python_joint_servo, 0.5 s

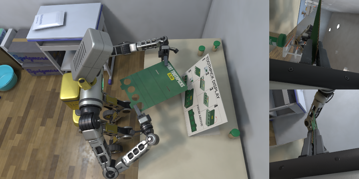R joints 14 47 -13 117 -40 82 -159, 284 -119 178, -37 93 0, 0 0 100, 2. L joints 41 34 -21 72 -49 87 16, 499 159 167, -6 -100 2, 4 2 100, 10. Torso joints 328. Base. Camera 366 -534 1172, -7 47 -88, 99 -6 -11
right.servo_j([0.239, 0.815, -0.231, 2.043, -0.703, 1.433, -2.767])
right.gripper.move(0.002)
left.servo_j([0.718, 0.602, -0.369, 1.257, -0.849, 1.514, 0.285])
left.gripper.move(0.010)
torso.move(0.328)
base.move(0.000, 0.000, 0.000)

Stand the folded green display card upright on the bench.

right.servo_j([0.279, 0.846, -0.253, 2.055, -0.667, 1.401, -2.626])
right.gripper.move(0.000)
left.servo_j([0.719, 0.603, -0.368, 1.257, -0.848, 1.516, 0.285])
left.gripper.move(0.000)
